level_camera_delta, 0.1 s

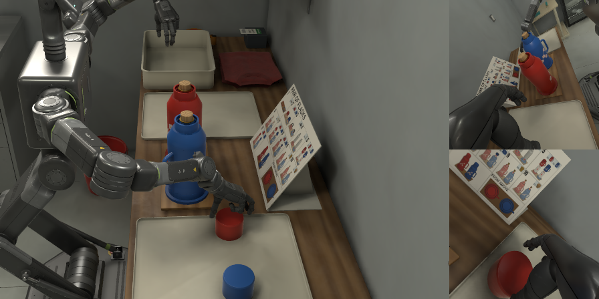R 63 1096 1250, 0 100 0, 97 0 26, 96, tips 15 -12 123, 24 105 124, 7 106 125, -10 40 66, -22 39 59. L -200 811 1921, 0 100 0, -51 0 86, 76, tips 15 -1 124, 24 -92 125, 7 -93 125, -10 -40 65, -21 -39 60. Base. Camera 1181, 2 57 82, 100 -4 0

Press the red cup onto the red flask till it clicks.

R500520500500500500499t500500500i500500500m500500500r500500501l500500500 L500500500t500500500i500500500m500500500r500500500l500500500 B500500500
